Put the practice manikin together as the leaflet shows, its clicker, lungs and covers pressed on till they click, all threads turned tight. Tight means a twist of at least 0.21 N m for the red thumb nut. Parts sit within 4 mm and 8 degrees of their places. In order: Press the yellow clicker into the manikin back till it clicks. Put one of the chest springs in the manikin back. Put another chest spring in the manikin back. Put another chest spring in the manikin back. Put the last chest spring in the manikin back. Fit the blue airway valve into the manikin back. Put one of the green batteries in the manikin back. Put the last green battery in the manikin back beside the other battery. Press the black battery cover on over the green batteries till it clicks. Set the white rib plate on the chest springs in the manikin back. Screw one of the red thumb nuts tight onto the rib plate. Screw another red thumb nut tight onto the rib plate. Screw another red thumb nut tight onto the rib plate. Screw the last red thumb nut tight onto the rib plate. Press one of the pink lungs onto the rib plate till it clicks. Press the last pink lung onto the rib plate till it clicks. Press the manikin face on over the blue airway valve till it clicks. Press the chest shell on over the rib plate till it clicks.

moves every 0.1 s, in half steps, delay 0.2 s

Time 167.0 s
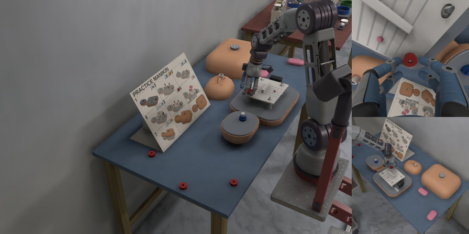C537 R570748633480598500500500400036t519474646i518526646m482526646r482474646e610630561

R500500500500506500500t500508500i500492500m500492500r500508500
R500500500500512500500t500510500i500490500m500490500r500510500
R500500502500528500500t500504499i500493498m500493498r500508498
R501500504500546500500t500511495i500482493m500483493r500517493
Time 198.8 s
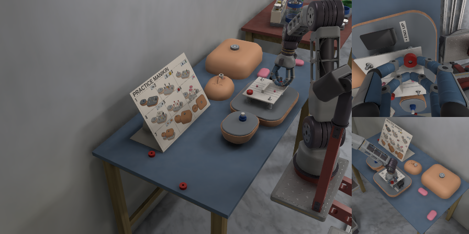C537 R612748645485598488563500422022t519481646i518519646m482504641r482494641e623634573

R499502506500556502500
R500502502500528500500
hold
hold
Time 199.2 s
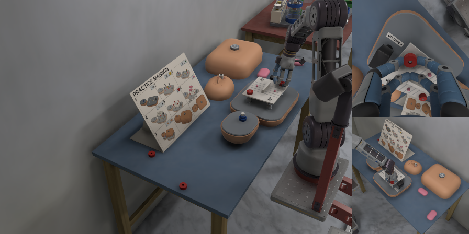C537 R612748648480598499506500400022t519481646i518520646m482504641r482494641e624632570

R498502498t500521491i500470486m500486492r500515492
R498502498500498502500t500510497i500486495m500493497r500507497
R498502498500496502500t500499500i500500501m500500501r500500501
R498502498500492500500i500501500m500501500r500499500
R498502498500482500500
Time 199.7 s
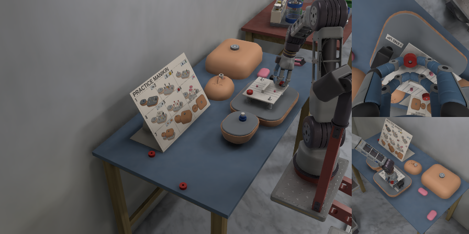C537 R612748648480598500501500400023t519481646i518519646m482504641r482493642e624632569

R499502496500466500500t500500499i500501500m500501499r500500499
R502500492500432500500t500499500i500502500m500501500r500499500
R505498489500400500500t500495500i500506500m500507501r500493501
R508496490498382500500t500493500i500507500m500515503r500487503
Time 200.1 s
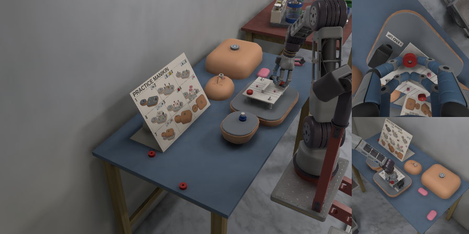C537 R612749647480598497514500401027t519478646i518521647m482506642r482492642e624632570

R510496490498378500500i500504500m500516504r500486503
R512496492498376498500t500498500i500501500m500513504r500489503
R513498495500376498500t500502500m500508502r500493502
R513498499500378500500r500496501
